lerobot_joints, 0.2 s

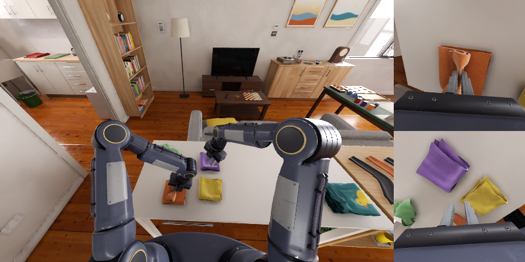R joints -21 41 -4 93 -8 50 71, 488 -46 990, 0 18 -98, -74 -66 -12, 22. L joints 3 54 31 116 -72 69 82, 374 137 889, 0 36 -93, 1 -93 -36, 8. Torso joints 573. Base. Camera 57 5 1594, 75 4 -66, 5 -100 0
{"right_j1.pos": -20.7, "right_j2.pos": 40.8, "right_j3.pos": -4.1, "right_j4.pos": 92.6, "right_j5.pos": -8.4, "right_j6.pos": 49.9, "right_j7.pos": 70.9, "right_grip.pos": 20, "left_j1.pos": 3.1, "left_j2.pos": 53.5, "left_j3.pos": 30.8, "left_j4.pos": 115.9, "left_j5.pos": -71.8, "left_j6.pos": 68.8, "left_j7.pos": 82.4, "left_grip.pos": 7, "t1.pos": 572.9, "forward.pos": 0.0, "left.pos": 0.0, "turn_left.pos": 0.0}

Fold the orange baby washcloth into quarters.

{"right_j1.pos": -20.7, "right_j2.pos": 40.9, "right_j3.pos": -4.1, "right_j4.pos": 92.6, "right_j5.pos": -8.4, "right_j6.pos": 49.9, "right_j7.pos": 70.8, "right_grip.pos": 20, "left_j1.pos": 2.9, "left_j2.pos": 53.8, "left_j3.pos": 30.6, "left_j4.pos": 115.8, "left_j5.pos": -71.9, "left_j6.pos": 69.0, "left_j7.pos": 82.5, "left_grip.pos": 4, "t1.pos": 572.9, "forward.pos": 0.0, "left.pos": 0.0, "turn_left.pos": 0.0}
